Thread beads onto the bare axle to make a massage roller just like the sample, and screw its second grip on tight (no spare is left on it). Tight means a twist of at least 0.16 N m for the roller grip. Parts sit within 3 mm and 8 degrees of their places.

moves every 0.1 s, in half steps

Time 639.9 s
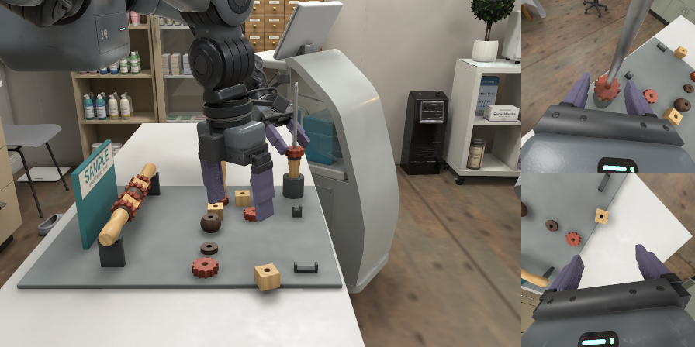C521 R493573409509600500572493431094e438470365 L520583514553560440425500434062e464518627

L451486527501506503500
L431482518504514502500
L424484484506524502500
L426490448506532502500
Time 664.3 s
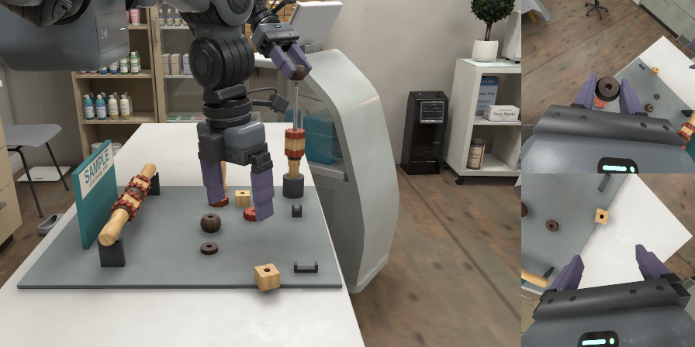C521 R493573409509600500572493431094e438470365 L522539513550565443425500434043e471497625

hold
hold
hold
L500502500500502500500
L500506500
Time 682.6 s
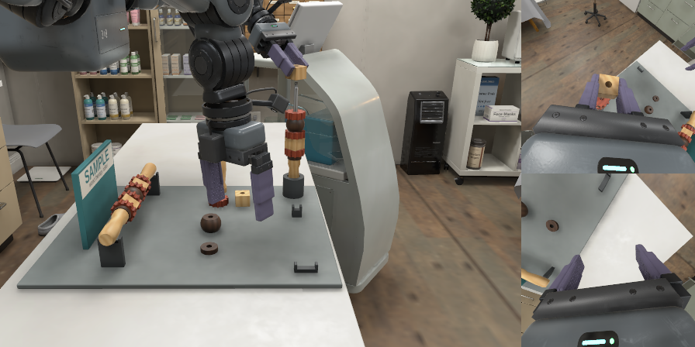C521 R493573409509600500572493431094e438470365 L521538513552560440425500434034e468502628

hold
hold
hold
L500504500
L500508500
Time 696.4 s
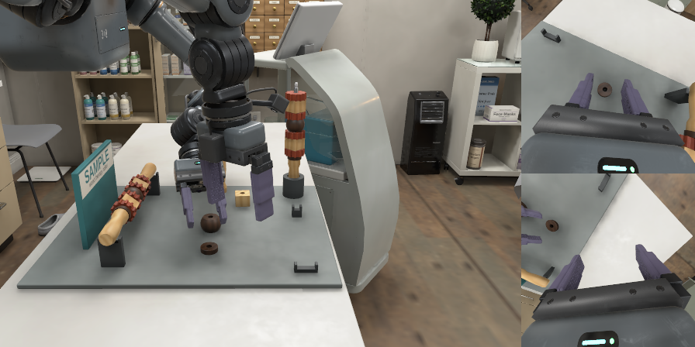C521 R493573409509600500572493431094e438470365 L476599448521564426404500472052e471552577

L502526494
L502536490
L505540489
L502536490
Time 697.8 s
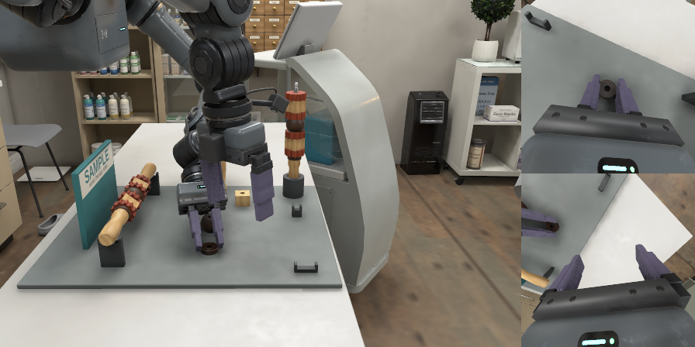C521 R493573409509600500572493431094e438470365 L477611445521564426404499472031e469555573

L500484500
L501464503
L506438511501498498500
L514418523500494500500
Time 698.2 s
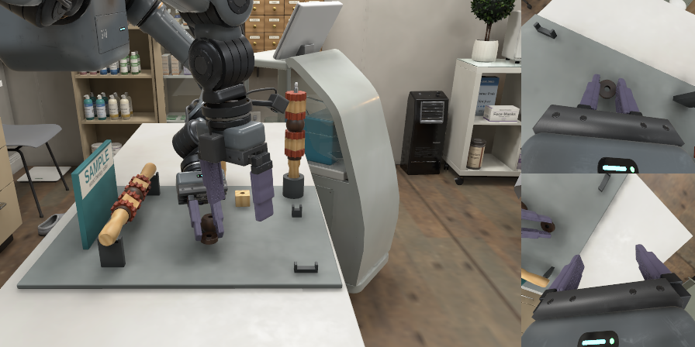C521 R493573409509600500572493431094e438470365 L477603446522564426404500471031e471553575

L523416543502492501500
L532424557502488501500
L537430566500486500500
L538432569500486500500
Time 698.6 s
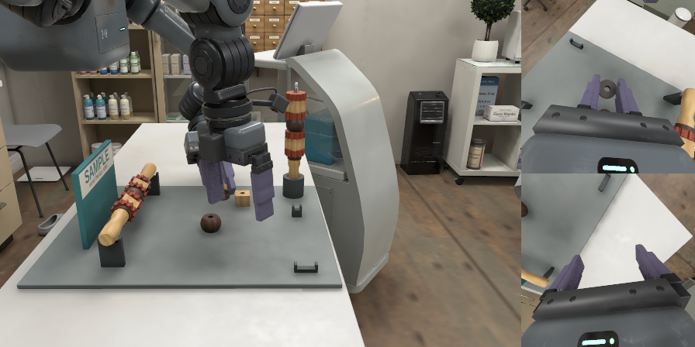C521 R493573409509600500572493431094e438470365 L483585458528564429407500463031e474546585

L538430569500486500500
L538430569500486500500
L539432571500484500500
L539432571502484501500
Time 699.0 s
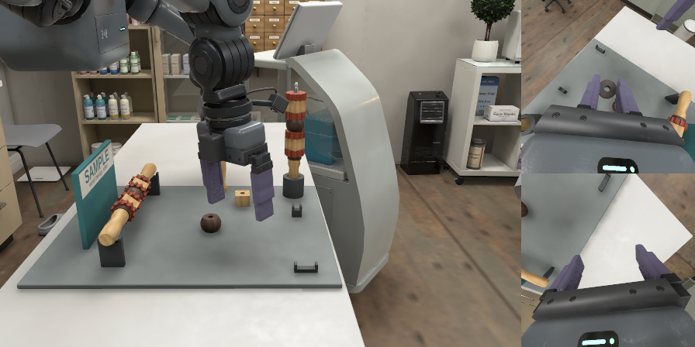C521 R493573409509600500572493431094e438470365 L491570473536564432412500453031e476538597

L537432571502486501500
L538432569500486500500
L539432571500484500500
L539432571502484501500
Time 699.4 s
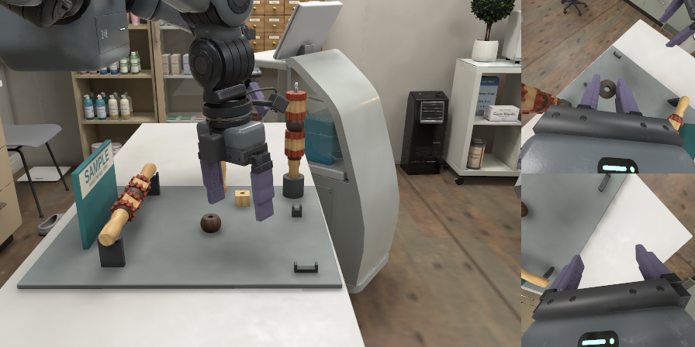C521 R493573409509600500572493431094e438470365 L499554489543564436417500444031e478525607

L540432570502486501500
L542434569499486502500
L554446567499488502500
L565464561502492501500
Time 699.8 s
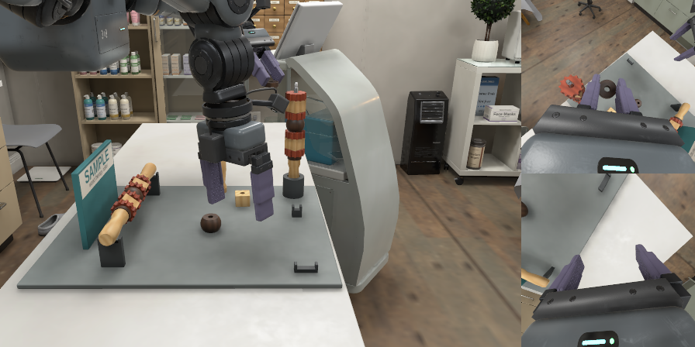C521 R493573409509600500572494431094e438470365 L509540505549564441424500435031e475513617

L566482548
L557496534
L536508518
L518512508
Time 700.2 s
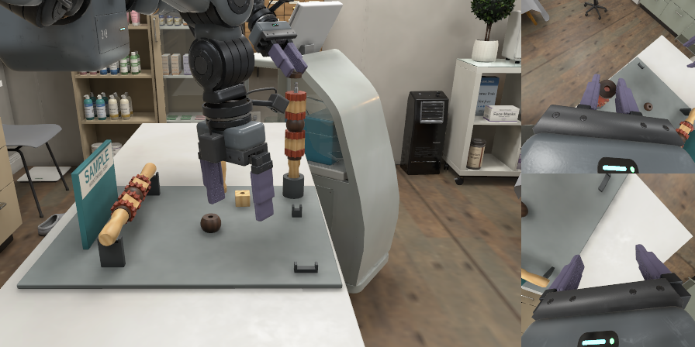C521 R493573409509600500572493431094e438470365 L521539513550565442424500435031e471512622

L507510503
hold
hold
hold
L498502499
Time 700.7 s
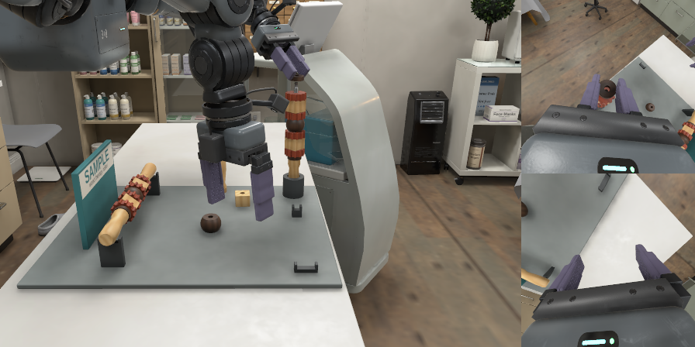C521 R493573409509600500572493431094e438470365 L522540513550565442425500434031e470513623

L497506501
L499510502
L500512500
L500508500
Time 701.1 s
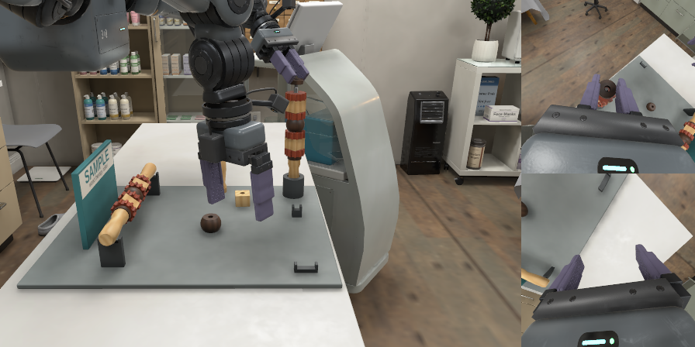C521 R493573409509600500572493431094e438470365 L522542513550565442425500434031e470514623

hold
L500500500
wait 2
L500510500
L500518500498498499500
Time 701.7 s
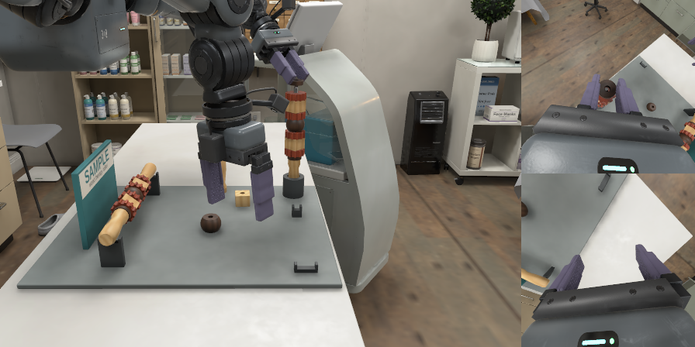C521 R493573409509600500572493431094e438470365 L522543513550565442425500434031e469515623

L500520500
L500516500500500500517
hold
hold
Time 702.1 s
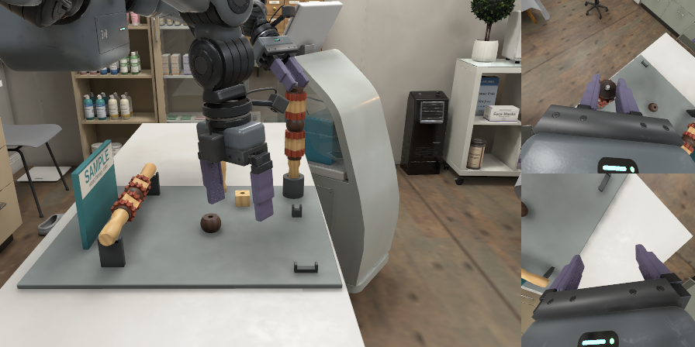C521 R493573409509600500572493431094e438470365 L522546513551564443425500434031e468517624

L500500500
hold
hold
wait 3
R500502500503500499500
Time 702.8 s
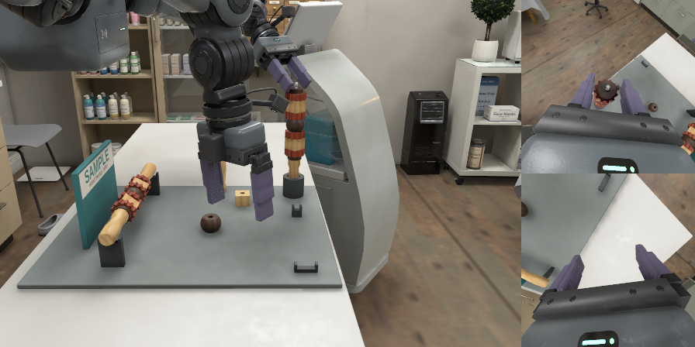C521 R493573409509600500572493431094e438470365 L522546513551564443425500434048e468517624

R502508501504500495500e486512492
R503514503508502492500e479516489
R503520508511502490500e471524485
R503526512515502487500e467534486
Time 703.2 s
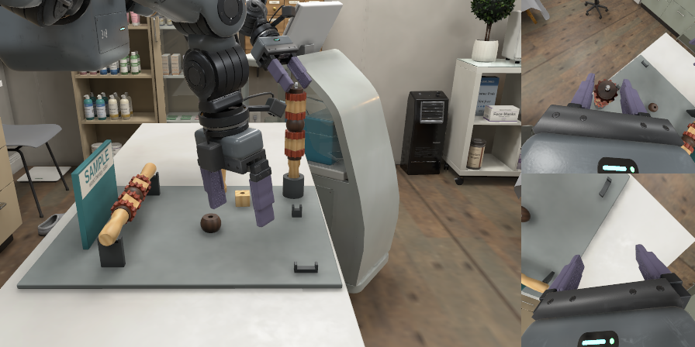C521 R494576410515599506571494430094e434473363 L522546513551564442425500434048e468517624

R506530520517502486500e460544481
R508532532521502483500e460556482
R511534544522502479500 L500500500
R515534557523502477500e464578489
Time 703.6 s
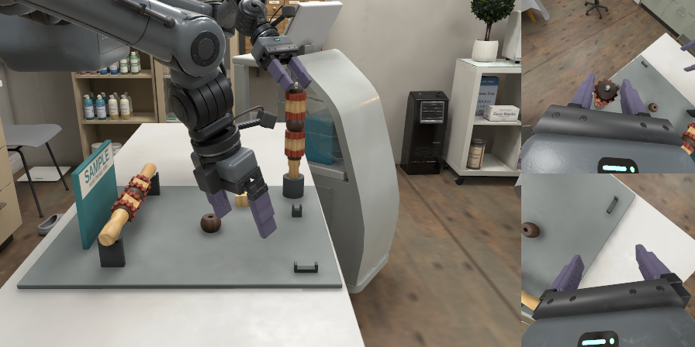C521 R495583417527594520570495428094e425485359 L522546513551564442425500434048e468517624

R520530570523502477500e472580494
R522526584524500475500e480582500
R520520594525500478500e488582503
R521512601523500477500e502580512
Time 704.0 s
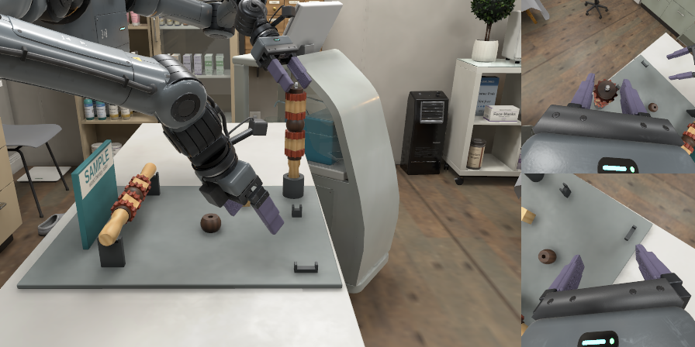C521 R500589435543583537569497427094e420504359 L522546513551564443425500434048e468517623

R520506605522498479500e509576515
R517498606520498480500e515574520
R513492601518498484500e521566522
R508488593515496487500e525556524
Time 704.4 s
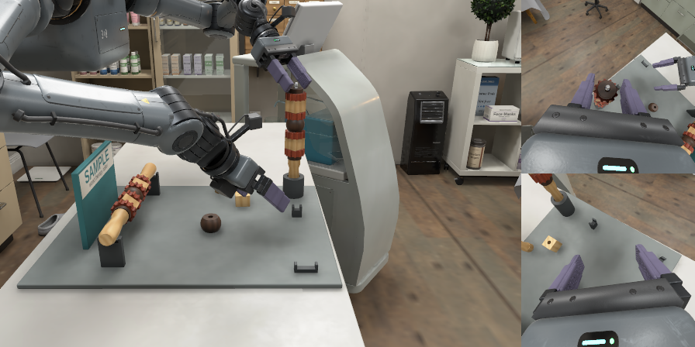C521 R503589458553569549569498428094e424521363 L522546513551564443425500434048e468517623

R504488580512496488500e524546521
R503488569510498491500e524540521
R500490555508498492500e521530518
R498490539505498493500e515516511
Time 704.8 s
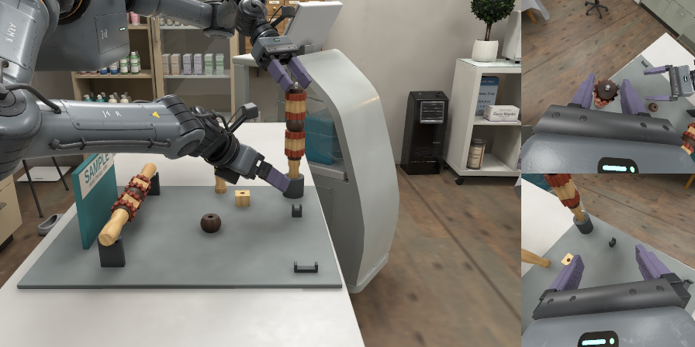C521 R504586474557561555571498429094e429530368 L522546513551564443425500434048e468517623

R498494519503498497500e508506506
R499498506e501504503
hold
hold
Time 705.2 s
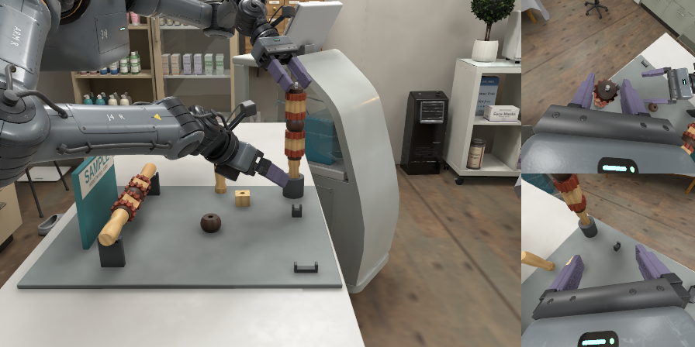C521 R504585476557560556571498430094e430531368 L522546513551564443425500434048e468517623

hold
Le502474510
Le504452515
Le504446515
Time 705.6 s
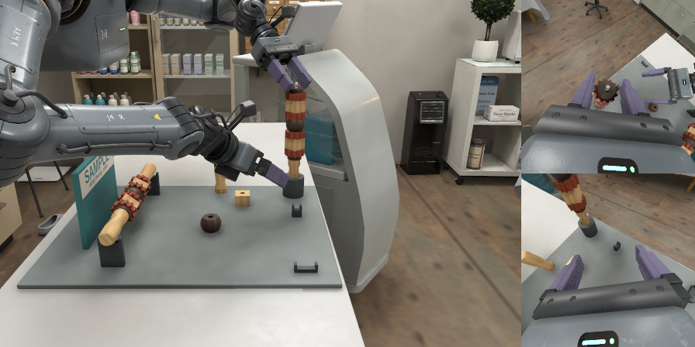C521 R504585476557560556571498430094e430531368 L522546513551564443425500434048e469512625

Le504448511
Le504448506
Le504448502
Le504448506
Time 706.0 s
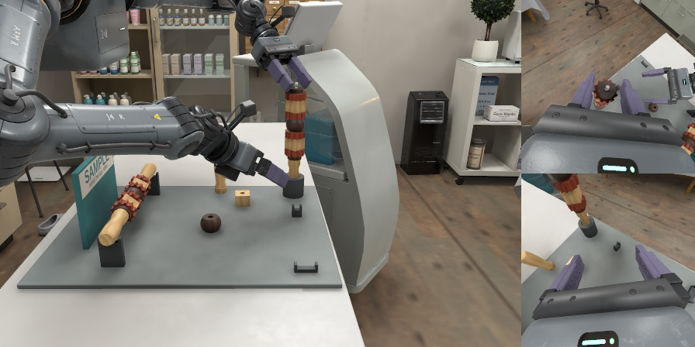C521 R504586476557560556571498430094e430531368 L522546513551564443425500434048e470500626

Le504448502
Le505448498
Le502452496
Le502460494
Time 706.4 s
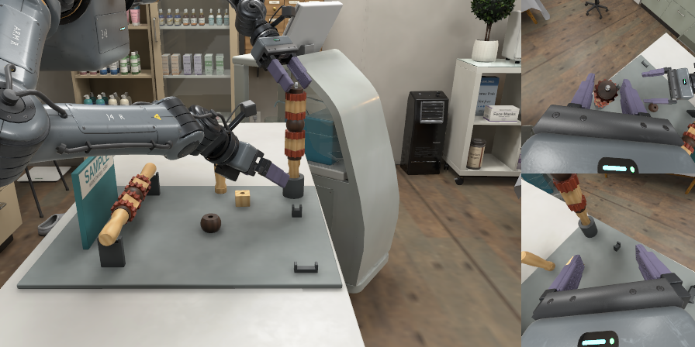C521 R504586476557560556571498430094e430531368 L522546513551564443425500434048e470489626

hold
hold
R501500503 L497500501
R503502514503500497500 L492498509
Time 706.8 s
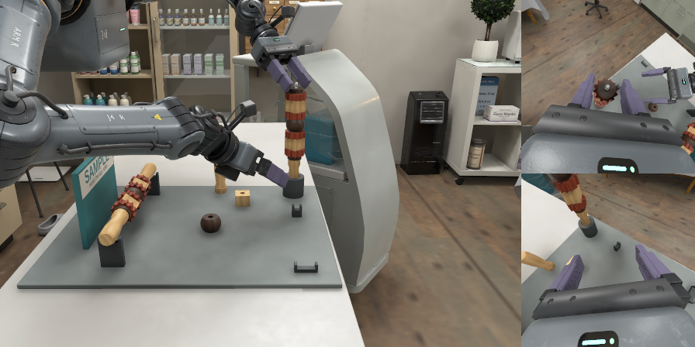C521 R504585477557559557571498430094e430532369 L521546513551564442425500434048e470487626

R503506532508500492462 L480496522
R506510557515498485500 L459498539502496505500
R511512579521498481500 L442506547503488514500
R512516588524500480500 L437528529504474530500
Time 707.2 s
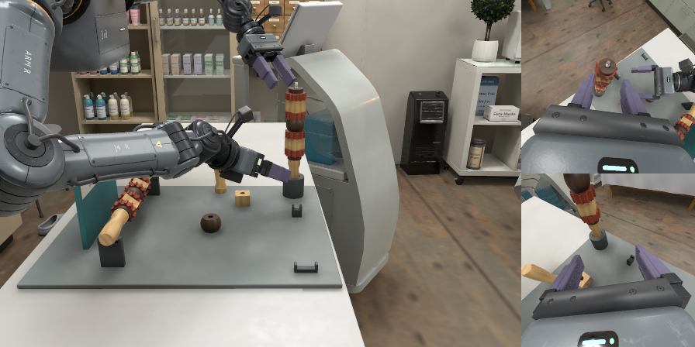C521 R506588491562545564572499431093e429543375 L511547522549569447430495429048e464486632

R515518585524500480500 L438548508507464544500e548466451
R521522566518500484500 L439556495509460550500
R525526548510500491500 L440558493511458550500
R519522532504500495500 L439558495512454547500
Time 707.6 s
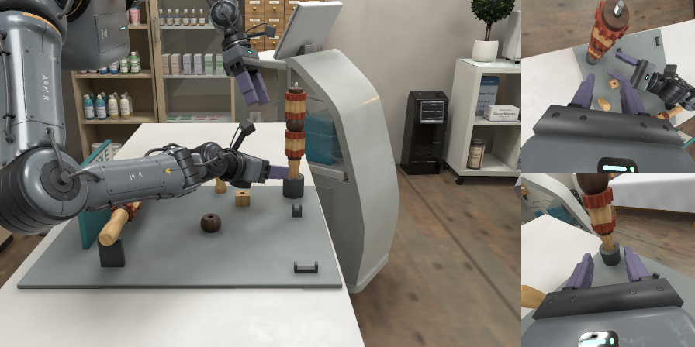C521 R510593505566531569572500431056e429557389 L498560521534587465461479411048e475480619

R514514517 L439556495516452544506
R507508505 L437558494519450541500
L438556497522450536500e549500397
L441554496521450533500e538502403
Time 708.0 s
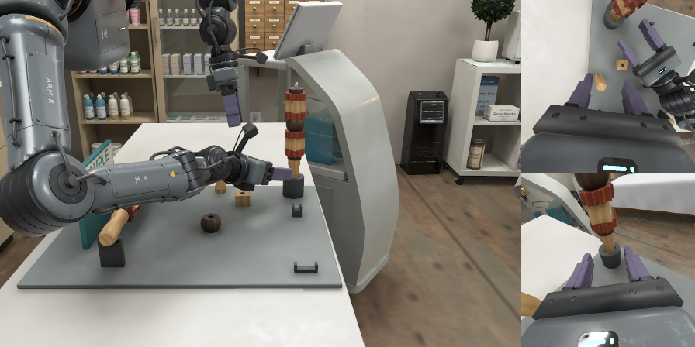C521 R511594506566531568572500431056e430559392 L484572520515598488502487401054e488479598

L443552497520454530500e528496412
L455552498516464524500e520508434
L472548499511476516500e514526463
L485538500505488509500e508528482
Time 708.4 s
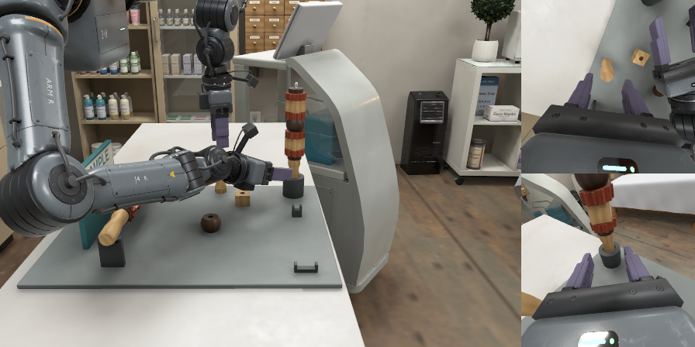C521 R511594506566531568572500431056e430560392 L475583519501600500527500404054e493482584

L496524500
L500510500
hold
hold
